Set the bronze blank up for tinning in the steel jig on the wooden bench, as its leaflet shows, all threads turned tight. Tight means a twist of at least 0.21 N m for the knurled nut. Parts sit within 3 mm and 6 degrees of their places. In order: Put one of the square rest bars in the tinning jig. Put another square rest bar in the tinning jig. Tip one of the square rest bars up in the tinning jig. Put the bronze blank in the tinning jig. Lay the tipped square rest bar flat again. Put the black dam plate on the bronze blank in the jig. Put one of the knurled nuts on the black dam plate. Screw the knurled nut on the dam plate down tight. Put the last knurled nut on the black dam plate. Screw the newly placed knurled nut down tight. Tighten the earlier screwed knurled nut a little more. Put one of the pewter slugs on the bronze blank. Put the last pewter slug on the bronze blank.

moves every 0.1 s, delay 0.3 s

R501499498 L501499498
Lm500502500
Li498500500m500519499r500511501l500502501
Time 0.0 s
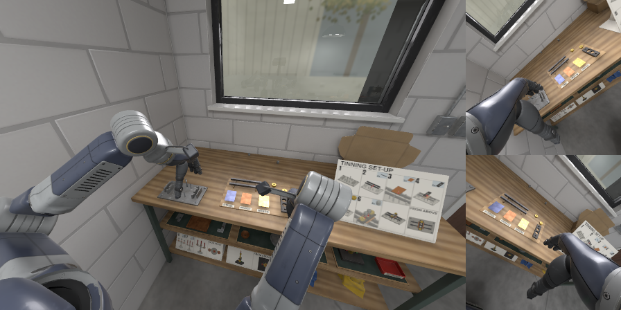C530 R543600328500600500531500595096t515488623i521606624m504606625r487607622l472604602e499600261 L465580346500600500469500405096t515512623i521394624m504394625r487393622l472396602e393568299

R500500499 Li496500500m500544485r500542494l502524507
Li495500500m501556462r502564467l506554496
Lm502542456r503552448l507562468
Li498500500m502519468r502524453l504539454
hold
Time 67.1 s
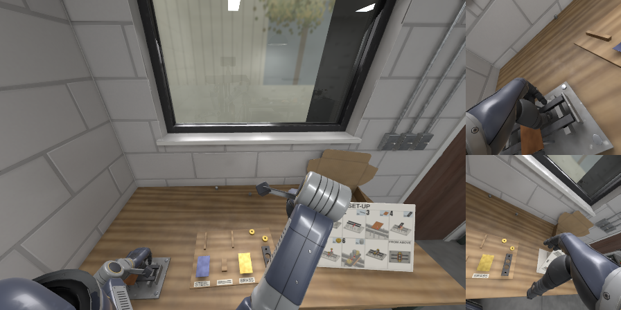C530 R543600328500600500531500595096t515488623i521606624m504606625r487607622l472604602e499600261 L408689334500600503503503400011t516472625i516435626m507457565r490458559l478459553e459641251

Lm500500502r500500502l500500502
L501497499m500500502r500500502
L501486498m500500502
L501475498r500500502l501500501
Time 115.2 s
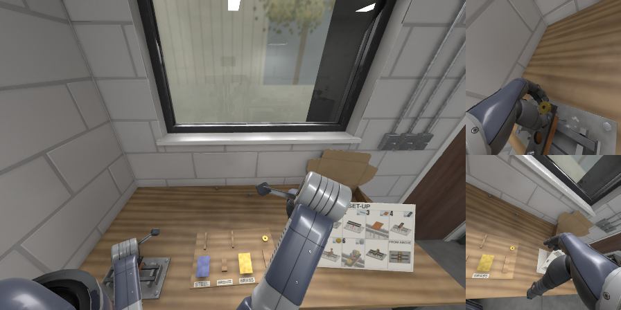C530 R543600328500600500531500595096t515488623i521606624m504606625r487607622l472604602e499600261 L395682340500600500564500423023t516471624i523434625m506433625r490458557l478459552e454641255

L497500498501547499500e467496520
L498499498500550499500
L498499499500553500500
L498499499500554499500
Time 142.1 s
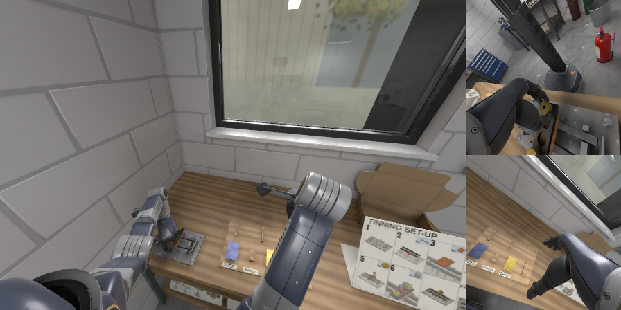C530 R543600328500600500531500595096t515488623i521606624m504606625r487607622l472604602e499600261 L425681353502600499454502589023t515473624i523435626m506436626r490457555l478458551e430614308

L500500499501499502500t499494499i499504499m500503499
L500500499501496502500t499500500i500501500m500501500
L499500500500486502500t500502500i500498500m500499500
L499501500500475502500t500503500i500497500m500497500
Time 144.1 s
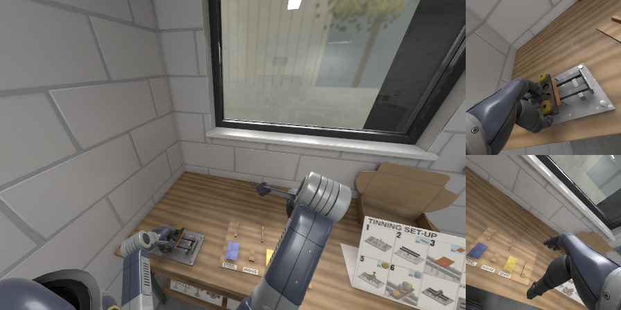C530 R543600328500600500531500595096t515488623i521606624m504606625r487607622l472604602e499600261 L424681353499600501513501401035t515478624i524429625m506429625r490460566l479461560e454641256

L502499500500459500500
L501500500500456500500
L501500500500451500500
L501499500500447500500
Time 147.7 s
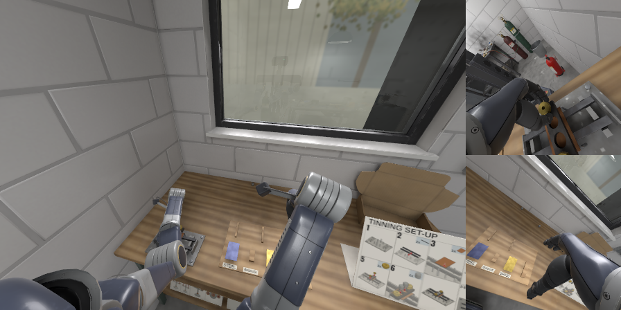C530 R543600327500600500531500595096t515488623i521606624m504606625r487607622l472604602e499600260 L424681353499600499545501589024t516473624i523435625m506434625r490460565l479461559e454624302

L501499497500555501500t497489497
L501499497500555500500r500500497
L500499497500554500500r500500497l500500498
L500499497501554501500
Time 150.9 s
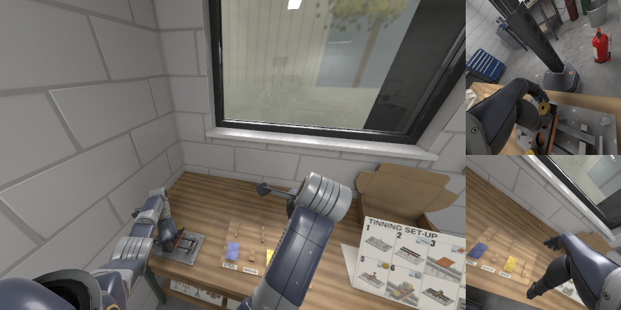C530 R543600328500600500531500595096t515488623i521606624m504606625r487607622l472604602e499600261 L424682353500600499455501589023t515472624i524436625m506434625r490457556l478458551e430614308

L503498500501475499500t500503500i500498500m500498500
L502498499501461500500t500503500i499497500m500497500
L500498498500450500500t500504500i499497500m500496500
L499499498500445499500
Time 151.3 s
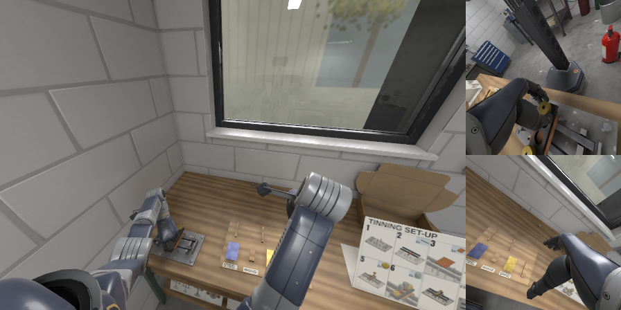C530 R543600328500600500531500595096t515488623i521606624m504606625r487607622l472604602e499600261 L425681353501600499437501578026t515474624i524434625m506432626r490457556l478458551e429615306

L500499498500445499500t500502500i500498500r500502503l500501503
L501499498500445500500i500498500r500501503
L501499498500445500500r500502507l501502506
L501499498500445500500r500500504l501501503
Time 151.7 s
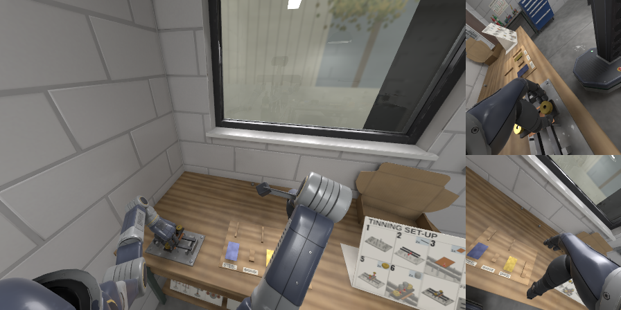C530 R543600327500600500531500595096t515488623i521606624m504606625r487607622l472604602e499600261 L425681353501600500400501509033t515478624i524431625m506429626r490457556l478459551e431627292

L501499498500446500500r500501503
L501499498500446500500r500500502l500500502
L501499499500446500500l500500503
L501499499501450500500r500500502l500500502
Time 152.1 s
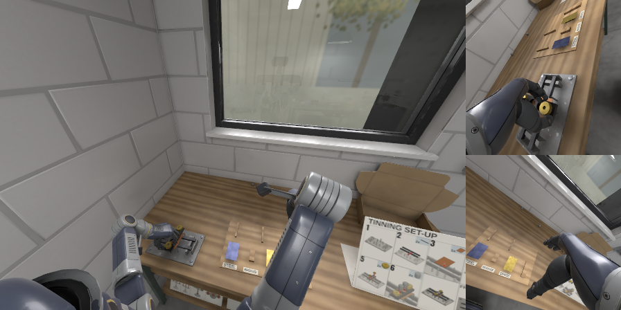C530 R543600328500600500531500595096t515488623i521606624m504606625r487607622l472604602e499600261 L425681353501600500428501431034t515478624i524429625m506429626r490459562l479460556e444638274

L501499500501455501500r500500502l500500502
L502499500500458501500
L503499500500460500500
L502500500501461500500
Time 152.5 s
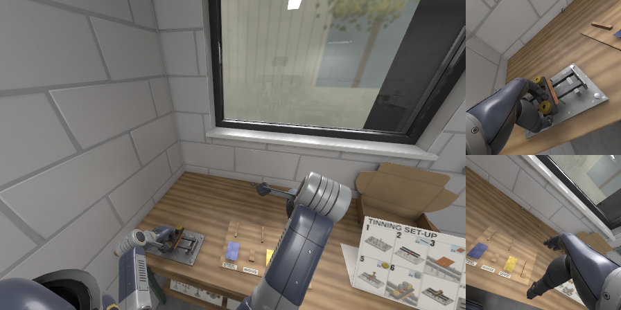C530 R543600328500600500531500595096t515488623i521606624m504606625r487607622l472604602e499600261 L424681353500600501496501400034t515478624i524429625m506429626r490459565l478461558e454641258

L502499501501460500500
L502499500500458500500
L501500500499456500500
L501500500499452500500
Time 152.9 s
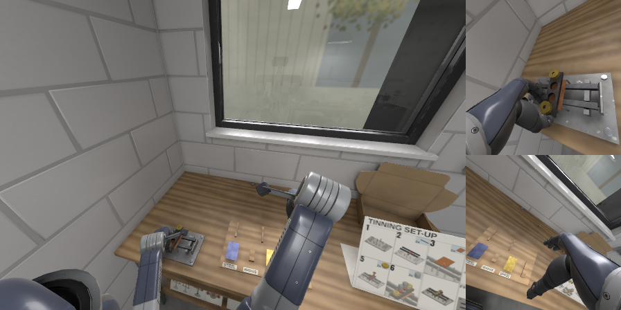C530 R543600328500600500531500595096t515488623i521606624m504606625r487607622l472604602e499600261 L425681353500600501555501416034t515478624i524429625m506429626r490459565l478461559e454641254

L501499500500447500500
L501499500500445500500
L501499499499445500500e501486557
L501499499499445499500
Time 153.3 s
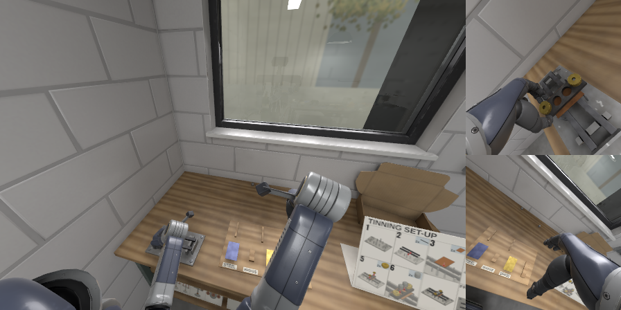C530 R543600328500600500531500595096t515488623i521606624m504606625r487607622l472604602e499600261 L425681353499600501597501474034t515478624i524429625m506429626r490459565l478461559e453640267

L500499499499444499500
L501499499499444499500
L501498498499445499500
L501498498500446499500
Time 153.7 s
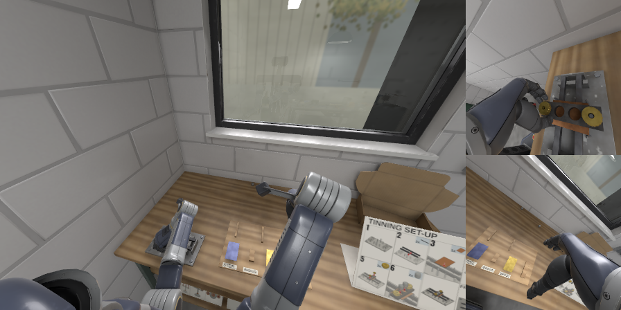C530 R543600328500600500531500595096t515488623i521606624m504606625r487607622l472604602e499600261 L424682353498600501583501555034t515478624i524429625m506429626r490459565l478461559e455632290

L501498498500448499500
L501498498500457499500
L501498498500469500500
L500498498500483500500
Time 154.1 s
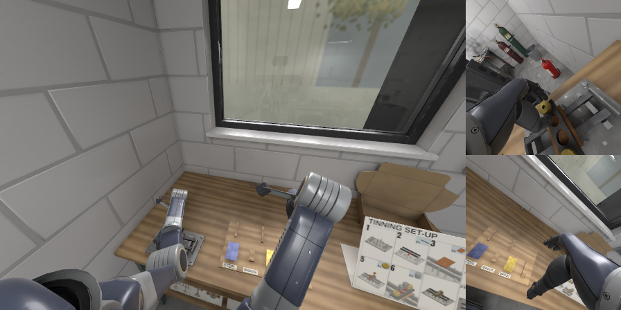C530 R543600327500600500531500595096t515488623i521606624m504606625r487607622l472604602e499600260 L424681353500600499516501599034t515478624i524429625m506429626r490459565l478461559e452619308

hold
hold
hold
L501500499500501500500t500495500i500505500m500506500
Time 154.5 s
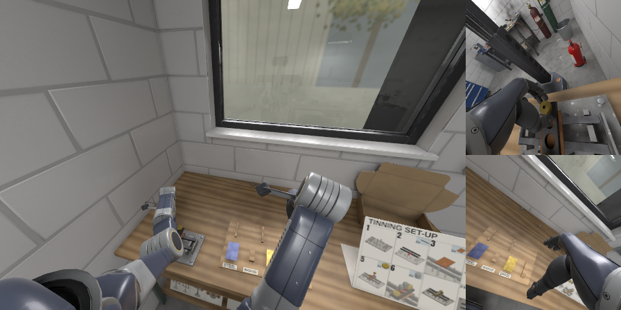C530 R543600327500600500531500595096t515488623i521606624m504606625r487607622l472604602e499600261 L425681353500600499486501599034t515478624i524429625m506429626r490459565l478461559e449615312

L500500498500502500500
L500499498500503500500t500495500m500506500
L500499498501505500500t500496500i500505500m500501500
L500499498501514500500t500499500i500501500m500502499
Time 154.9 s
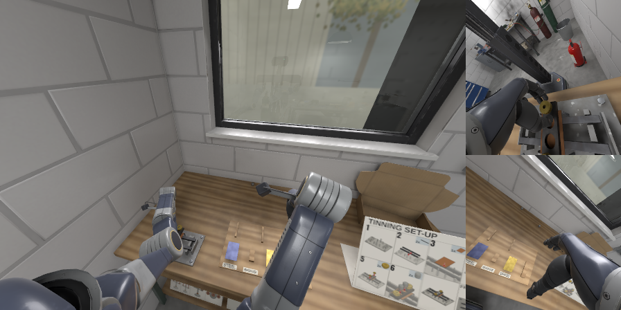C530 R543600327500600500531500595096t515488623i521606624m504606625r487607622l472604602e499600261 L424681353500600499487501599027t515475624i524432625m506433626r490459565l478461559e449615312

L500499499500525501500t500495498i500502499m500504498
L501499499500538501500t500491498i499503499m500506498r500500497l501500497
L501499499500549500500t500492498m500505498
L501499498500554500500
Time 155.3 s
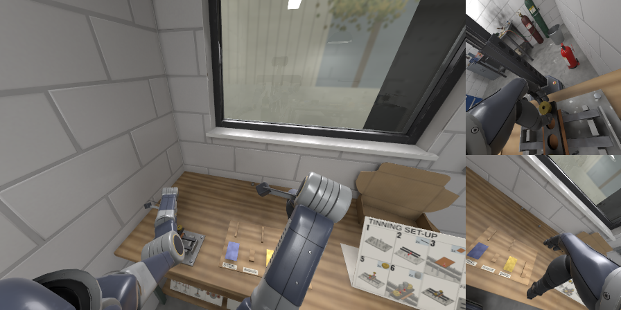C530 R543600328500600500531500595096t515488623i521606624m504606625r487607622l472604602e499600261 L424681353500600499509501600025t516474625i524434625m506434626r490459565l478461559e452618309

L501499498500555501500t499493498r500500497l501500498
L501499498500555501500t499492498i500503499l500500498
L501499498500554500500t498490498i500504499m500505499r500500497l500500498
L501499498500554500500t498489497m500506498r500500497l500500498
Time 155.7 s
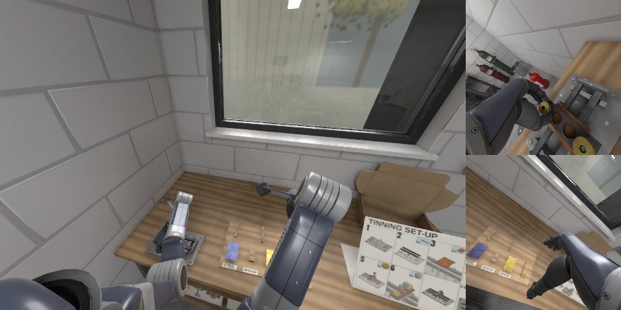C530 R543600327500600500531500595096t515488623i521606624m504606625r487607622l472604602e499600261 L424681353499600500577501563024t516473624i523434625m506434625r490459562l479461556e455631293

L501499498500555500500l500499498
L500499498501555500500r499499497l500499498
L500499498501553501500l500499498
L500499498501548501500
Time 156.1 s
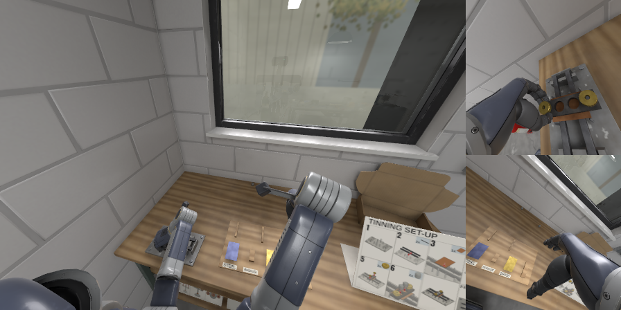C530 R543600328500600500531500595096t515488623i521606624m504606625r487607622l472604602e499600261 L425682353500600500599500484023t516472624i524434625m506434625r491459559l479460554e453639270

L499499498501543500500
L499499498501540500500t498491498i499505499r500499499l500499499
L498499498501539500500
L498499498501539500500
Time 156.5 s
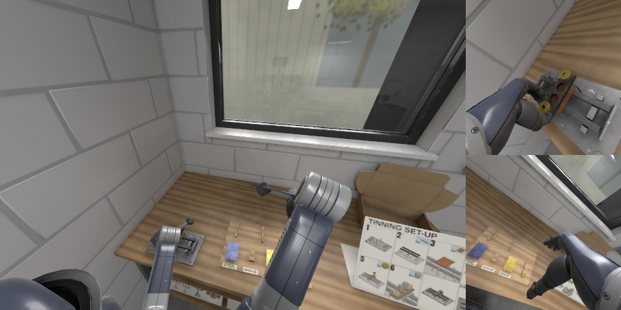C530 R543600328500600500531500595096t515488623i521606624m504606625r487607622l472604602e499600261 L425682353499600500561501421023t516472624i524434625m506433626r490459557l478459552e454641255

L498499499500539499500
L498499499500541499500
L498499499500544499500
L498499499500548499500
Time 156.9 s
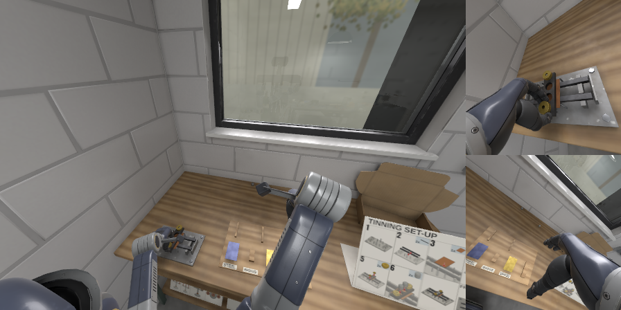C530 R543600328500600500531500595096t515488623i521606624m504606625r487607622l472604602e499600261 L425682353499600501505501400023t515472624i524435625m506433626r490458556l478458551e454641256

L498499500500552499500
L499499500500554499500e466487544
L499499500500555499500
L498499500500555499500
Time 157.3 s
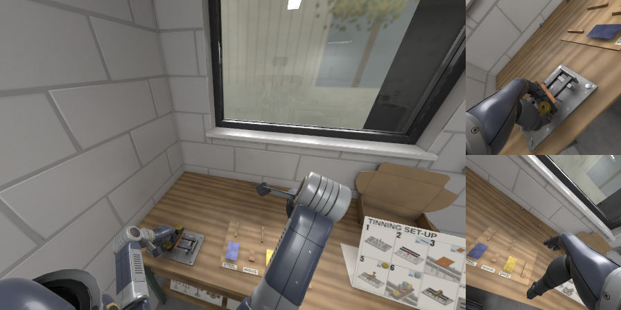C530 R543600328500600500531500595096t515488623i521606624m504606625r487607622l472604602e499600261 L425682353500600501437500422023t515472624i524435625m506434625r490458556l478458551e447639271

L499499500500555499500
L500498501499554500500
L500498501499554500500
L500499500500555500500
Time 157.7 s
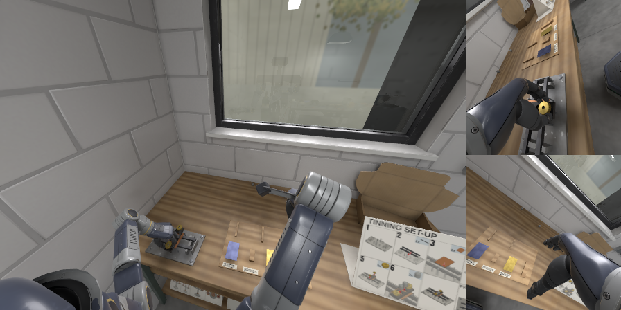C530 R543600328500600500531500595096t515488623i521606624m504606625r487607622l472604602e499600261 L425682353501600501400501496023t515473624i524435625m506435625r490458556l478458551e433630289

L500499500500553500500
L501498500499544500500
L501498500499532500500
L501498499500517500500
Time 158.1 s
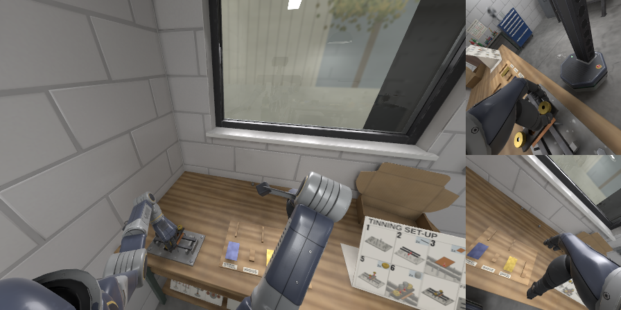C530 R543600328500600500531500595096t515488623i521606624m504606625r487607622l472604602e499600261 L425682353500600500429500571023t516473624i524435625m506435625r490458556l478458551e429617304

L501498499500505499500
hold
hold
L501498499500498500500t498492498i499503499m500504499r500499500
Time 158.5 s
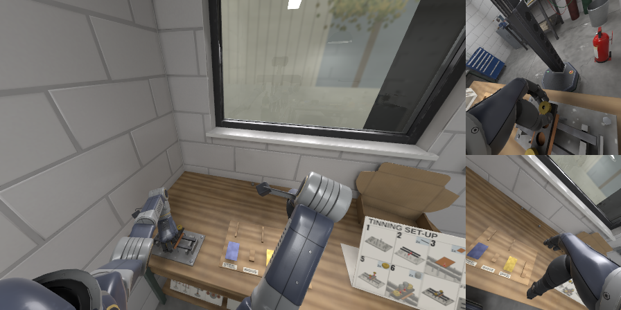C530 R543600328500600500531500595096t515488623i521606624m504606625r487607622l472604602e499600261 L424682353501600499455501589023t516473624i524435625m506434625r490458556l478458551e430614308

L501498499500495500500t499497500i500501500m500501500
L501498499500486500500t500501500i500499500m500499500r500501500
L501498499500474500500t500502500i500498500m500498500r500501500
L501498499500460500500t500503500i500497500m500497500
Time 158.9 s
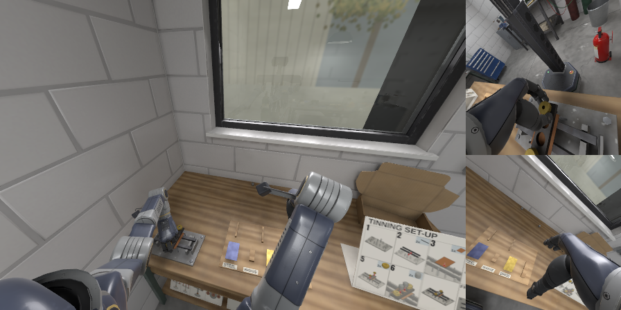C530 R543600328500600500531500595096t515488623i521606624m504606625r487607622l472604602e499600261 L424682353501600499453501588024t516473624i524435625m506434625r490457556l478458551e430614308

L500498498500450500500t500504500i500496500m500496500
L500498498500446500500
L500499498500445500500r500501502l500501501
L501499498500445499500r500501506l501503503
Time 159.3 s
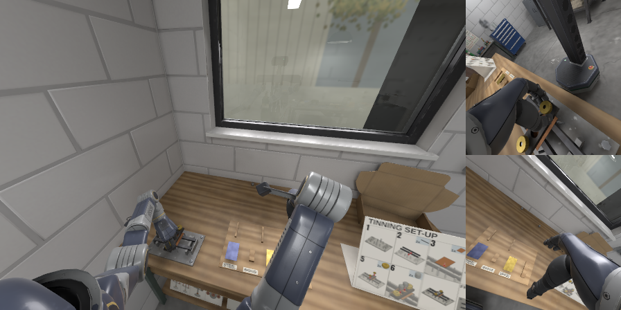C530 R543600327500600500531500595096t515488623i521606624m504606625r487607622l472604602e499600261 L425681353500600500413501549030t516476625i524431626m506431626r490458556l478458551e428621300

L501499498500446500500l501502505
L501499498500446500500t499500500
L501499499501445500500r500500502l500500502
L501499499501445500500r500500502l500500502
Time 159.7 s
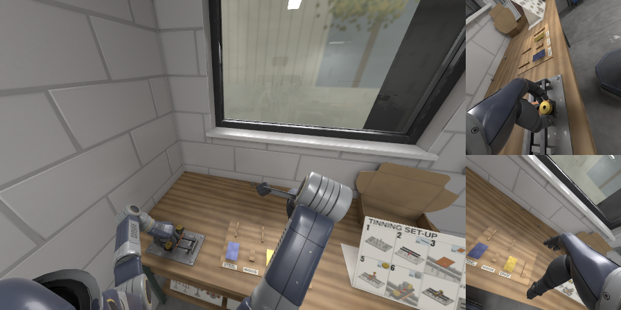C530 R543600328500600500531500595096t515488623i521606624m504606625r487607622l472604602e499600261 L425681353501600500406501467034t516478625i524429626m506429626r490459561l479461554e437633284

L501499498500446500500r500500502
L501499499500450500500r500500502
L501499500501455501500r500500502l500500502
L502499500501458501500
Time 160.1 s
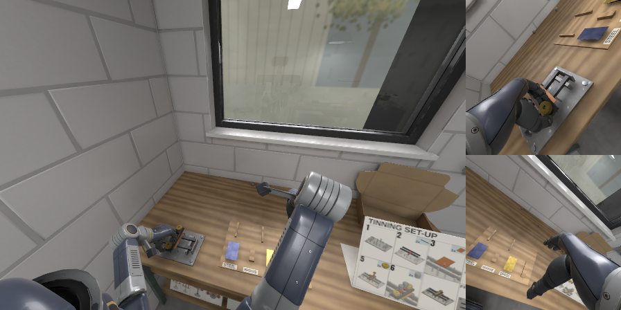C530 R543600328500600500531500595096t515488623i521606624m504606625r487607622l472604602e499600261 L425681353501600500462500408034t515478625i524429626m506429626r490459563l478461557e450640265

L503499500500460500500
L502499500500461500500r500500501l501500501
L502499501500460501500
L502500500500459500500
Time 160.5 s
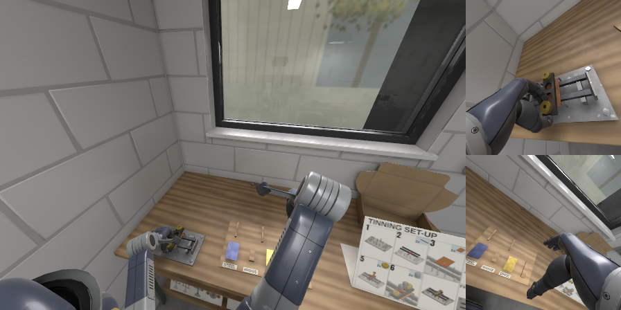C530 R543600328500600500531500595096t515488623i521606624m504606625r487607622l472604602e499600261 L424681353500600500527500404034t515478625i524429626m506429626r490459565l478461559e455641254

L501500500500457500500
L501500500500451500500
L501499500500447500500
L501499500500445500500e498491552
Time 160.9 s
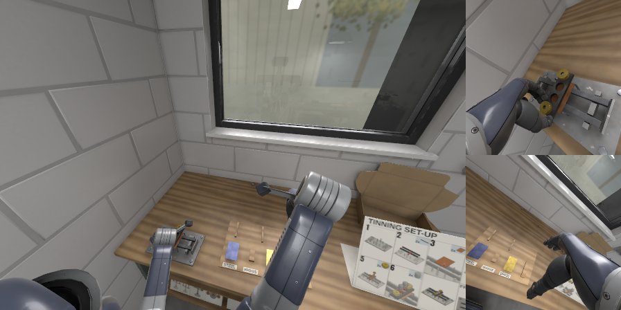C530 R543600328500600500531500595096t515488623i521606624m504606625r487607622l472604602e499600261 L425681353500600500578501438034t515478625i524429626m506429626r490459566l479461559e454641258

L500499500499444500500
L500499499499445500500
L501499499499445499500
L501498498499445499500
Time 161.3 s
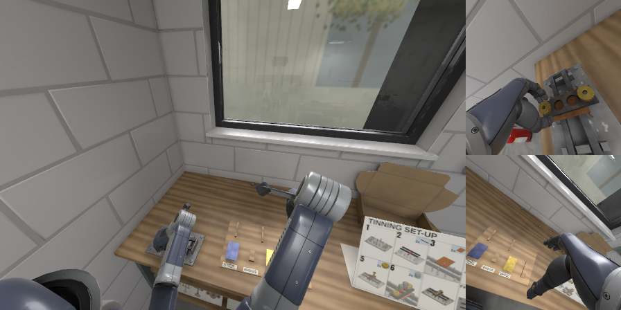C530 R543600328500600500531500595096t515488623i521606624m504606625r487607622l472604602e499600261 L424682353499600501599501516034t515478625i524429626m506429626r490459566l479461559e453637278

L501498498499445499500
L501499498500445499500
L501498499500448500500
L501498499500457500500
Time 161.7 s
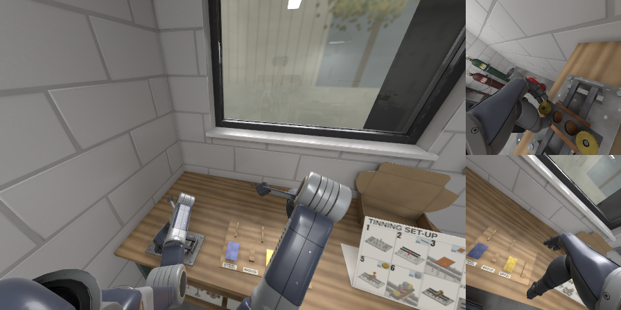C530 R543600328500600500531500595096t515488623i521606624m504606625r487607622l472604602e499600261 L424682353499600499554501584034t515478625i524429626m506429626r490459566l479461559e455626301

L501498498500469500500
L500498498500483500500
hold
L501499498
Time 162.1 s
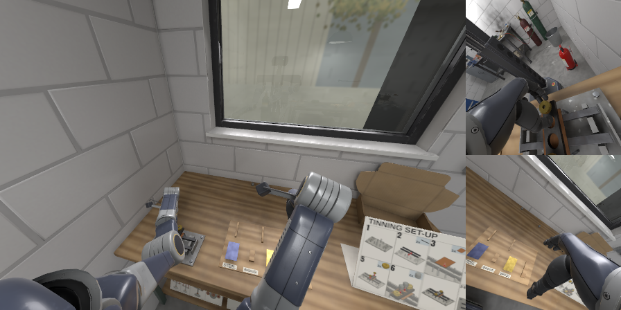C530 R543600327500600500531500595096t515488623i521606624m504606625r487607622l472604602e499600261 L425681353500600498491502600034t515478625i524429626m506429626r490459566l479461559e450615312

hold
Lt500494500i500506500m500506500
L500499498501501500500
L500499498501502500500t500494500i500506500m500506500
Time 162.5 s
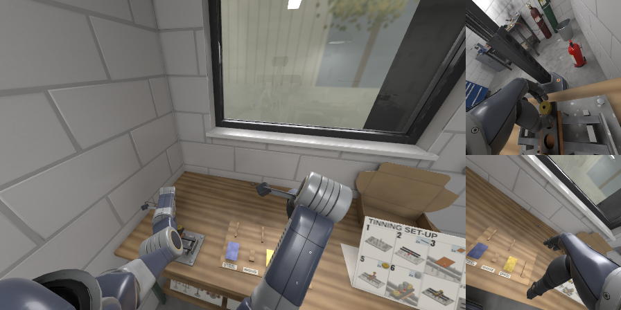C530 R543600327500600500531500595096t515488623i521606624m504606625r487607622l472604602e499600261 L424681353500600498486502599034t515478625i524429626m506429626r490459566l479461559e449614312

L501500498500503500500t500495500i500504500m500501500
L501500498500506500500t500496499i499503499m500503499
L501499499501515500500t501492498i499504499m500504498r500500498l500500498
L500500498500526500500t501488496i499506498m500507497r500500497
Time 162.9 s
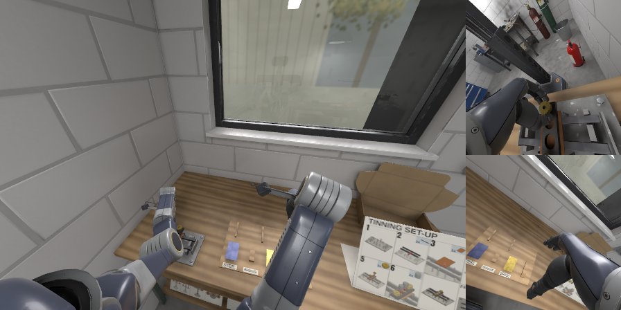C530 R543600328500600500531500595096t515488623i521606624m504606625r487607622l472604602e499600261 L424681353500600499489501599025t515474625i524434626m506433626r490459566l479461559e449615312

L500500498500540500500l501500497
L501499498500550501500t500490497m500505498r500500497
L501499499501554501500t500491498i499504499m500504499r500500497l501499497
L501499499500554500500t500490498i499505499
